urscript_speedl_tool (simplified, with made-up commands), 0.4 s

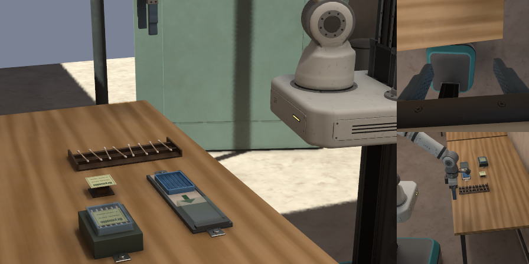R -124 269 1591, 0 100 0, -34 0 94, 84. Camera 487, 0 32 95, 100 0 0

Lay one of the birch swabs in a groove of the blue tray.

speedl(in_tool([0.033, -0.194, 0.078, -0.01, 0.00, -1.09]), a=5)
rq_move(194)
